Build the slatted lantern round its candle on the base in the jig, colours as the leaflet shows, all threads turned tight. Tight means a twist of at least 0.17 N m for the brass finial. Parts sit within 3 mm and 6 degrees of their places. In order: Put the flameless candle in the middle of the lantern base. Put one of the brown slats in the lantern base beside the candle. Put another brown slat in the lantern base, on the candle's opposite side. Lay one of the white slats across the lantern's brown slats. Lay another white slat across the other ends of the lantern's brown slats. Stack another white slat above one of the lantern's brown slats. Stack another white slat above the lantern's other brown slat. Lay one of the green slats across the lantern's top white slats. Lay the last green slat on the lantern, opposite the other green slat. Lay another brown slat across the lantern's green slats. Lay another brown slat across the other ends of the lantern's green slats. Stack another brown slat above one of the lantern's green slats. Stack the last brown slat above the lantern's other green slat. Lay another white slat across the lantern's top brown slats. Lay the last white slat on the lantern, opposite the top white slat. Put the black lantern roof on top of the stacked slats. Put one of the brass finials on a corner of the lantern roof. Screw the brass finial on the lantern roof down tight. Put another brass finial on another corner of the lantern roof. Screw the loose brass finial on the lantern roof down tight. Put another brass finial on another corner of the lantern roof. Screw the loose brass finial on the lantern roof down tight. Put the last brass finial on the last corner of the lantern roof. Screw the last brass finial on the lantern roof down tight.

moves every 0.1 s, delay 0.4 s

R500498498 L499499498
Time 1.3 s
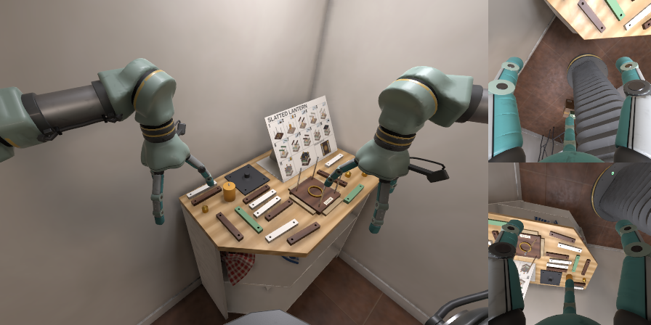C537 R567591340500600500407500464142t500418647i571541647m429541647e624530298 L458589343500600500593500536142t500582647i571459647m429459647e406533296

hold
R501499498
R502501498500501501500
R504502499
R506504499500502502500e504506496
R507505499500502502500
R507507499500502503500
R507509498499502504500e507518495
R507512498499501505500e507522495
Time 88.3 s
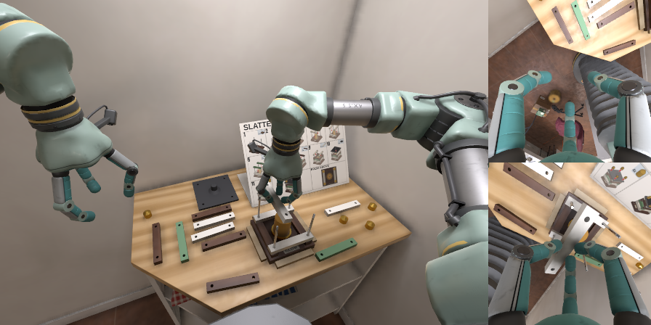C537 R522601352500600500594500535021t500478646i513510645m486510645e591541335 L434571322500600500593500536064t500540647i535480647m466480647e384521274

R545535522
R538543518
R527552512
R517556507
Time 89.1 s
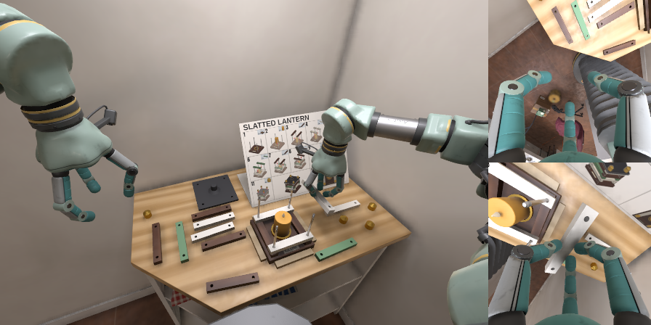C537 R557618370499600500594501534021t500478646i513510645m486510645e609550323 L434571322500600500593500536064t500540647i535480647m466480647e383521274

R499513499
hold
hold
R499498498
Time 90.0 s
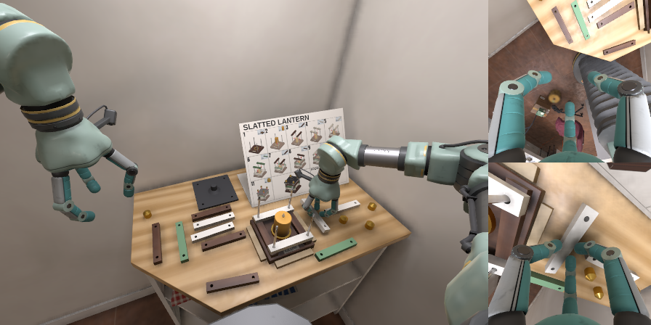C537 R559641371500600500594500534021t500478646i513510645m486510645e607559324 L434571322500600500593500536064t500540647i535480647m466480647e383521274

R499505498
R499505498
R499504499
R500505499
R500498499
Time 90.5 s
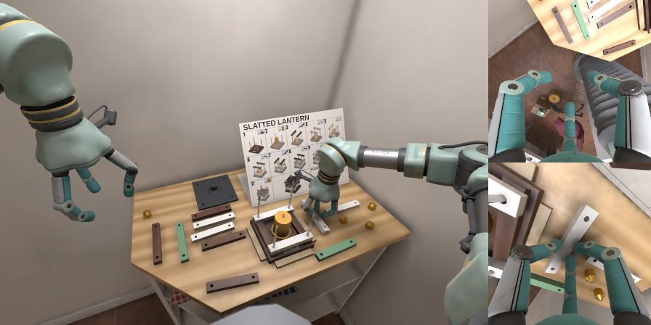C537 R559642371500600500594500534021t500478646i513510645m486510645e607560324 L434571322500600500593500536064t500540647i535480647m466480647e383521274

hold
hold
hold
hold
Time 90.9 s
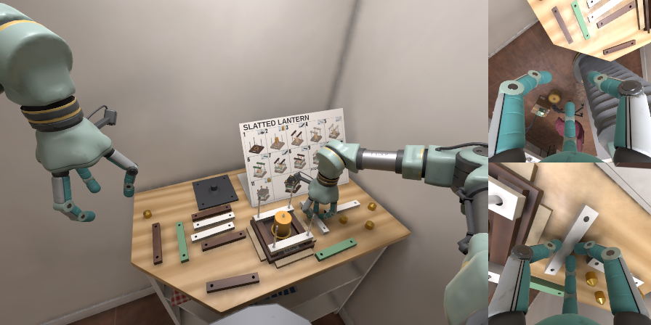C537 R559644371500600500594500535020t500478646i512510644m487510644e607561325 L434571322500600500593500536064t500540647i535480647m466480647e383521274

hold
hold
Rt500503499i502499500m498499500
Rt500497500i508502502m492502502
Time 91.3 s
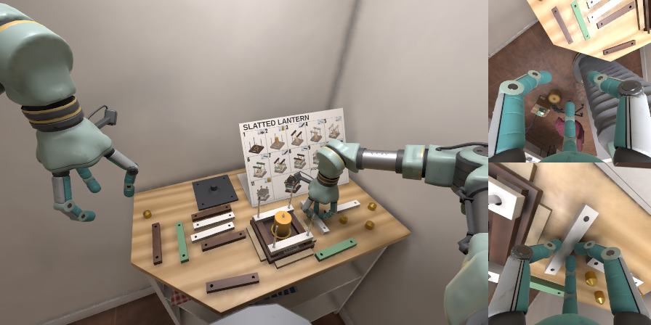C537 R559643371500600500594500534020t500478646i512510644m487510644e607560324 L434571322500600500593500536064t500540647i535480647m466480647e383521274

Rt500493500i513505502m488505502
Rt500492500i513505502m488505502
hold
Rt500498500i504502500
hold
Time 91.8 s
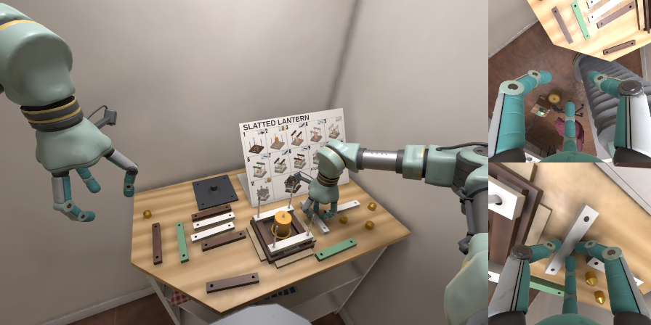C537 R559643371500600500594500534023t500477646i514510645m485510645e607560324 L434571322500600500593500536064t500540647i535480647m466480647e383521274

hold
R500491498
R500484498
R499478499
R499478499500500499500
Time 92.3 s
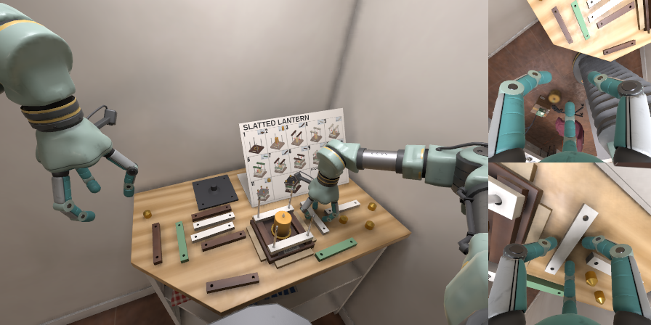C537 R559643371500600500594500534045t500470646i526515646m474515647e607560324 L434571322500600500593500536064t500540647i535480647m466480647e383521274

R500484499
hold
hold
hold
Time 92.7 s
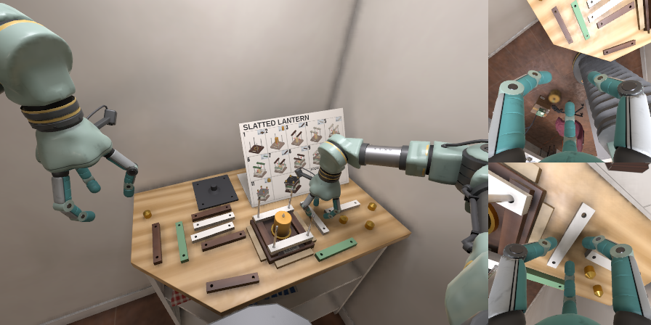C537 R559638371500600500594500534045t500470646i526515646m474515647e608559324 L434571322500600500593500536064t500540647i535480647m466480647e383521274

R499504498
R499509498
R499514498
R500516499
R500515499
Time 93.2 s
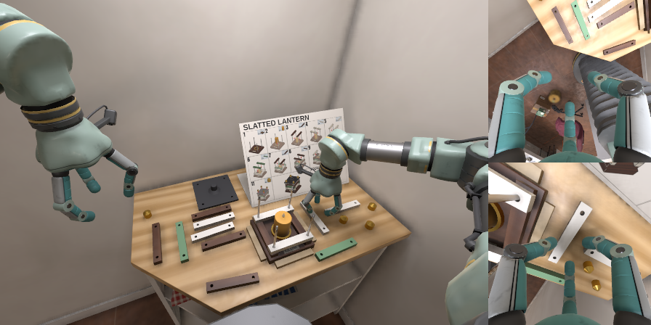C537 R559636371500600500594500534045t500470646i526515646m474515647e608557324 L434571322500600500593500536064t500540647i535480647m466480647e383521274

R499513498
R499509498
R499506499
R500503499
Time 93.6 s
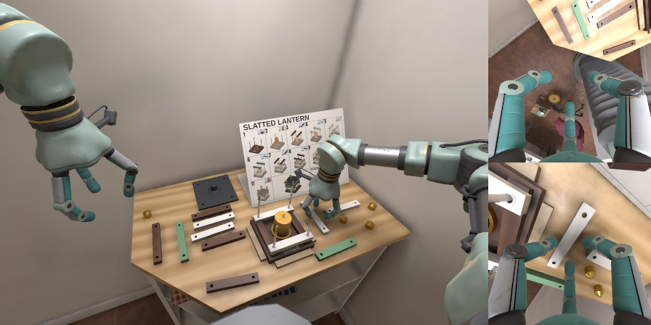C537 R559641371501600500594500534045t500470646i526515646m474515647e607559324 L434571322500600500593500536064t500540647i535480647m466480647e383521274

hold
hold
hold
Rt500508500i494496500m507496500
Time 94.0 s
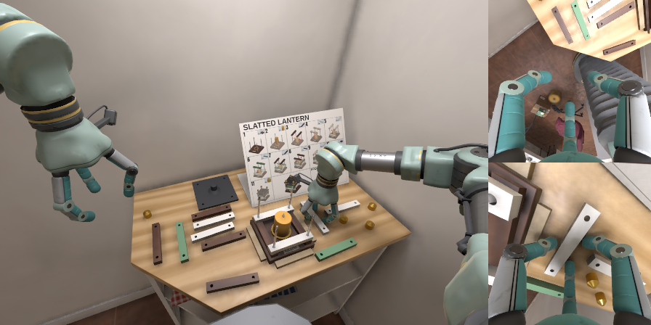C537 R559645371501600500594500534045t500470646i526515646m474515647e607561325 L434571322500600500593500536064t500540647i535480647m466480647e383521274

Rt500511500i491495500m510494500
Rt500511500i490495500m510494500
Rt500502499i498499499m503498498
Rt500504497i496497497m504496496
Ri497496497
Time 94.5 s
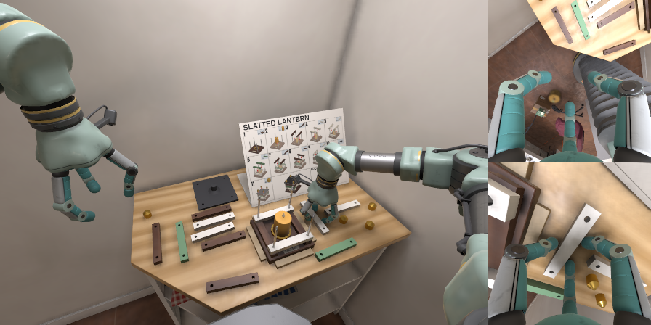C537 R559646371501600500594500534043t500471646i526515646m475515647e606562325 L434571322500600500593500536064t500540647i535480647m466480647e383521274

R499491499t500507498i496495498m505495498
R499479499m503496499
R499462499i498495499m502496500
R499448498
